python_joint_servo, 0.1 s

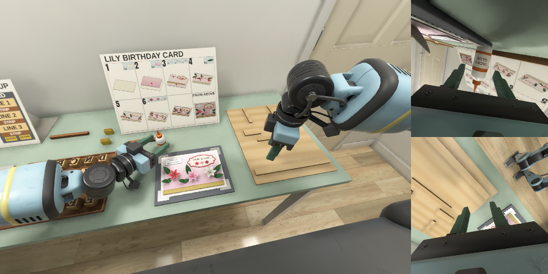R joints 111 58 -79 123 -91 96 5, 429 -255 114, 0 0 -100, -86 51 0, 46. L joints 106 47 -112 113 149 32 112, 568 90 54, 74 -62 -27, 64 77 -1, 64. Torso joints 386. Base. Head -10 49. Camera 199 -14 480, 64 -12 -76, -18 -98 0
right.servo_j([1.932, 1.007, -1.372, 2.138, -1.589, 1.676, 0.086])
right.gripper.move(0.046)
left.servo_j([1.854, 0.814, -1.959, 1.978, 2.598, 0.560, 1.950])
left.gripper.move(0.064)
torso.move(0.386)
base.move(0.000, 0.000, 0.000)
head.move(-0.180, 0.856)

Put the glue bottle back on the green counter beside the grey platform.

left.servo_j([1.863, 0.940, -1.967, 2.087, 2.575, 0.544, 1.929])
head.move(-0.178, 0.857)
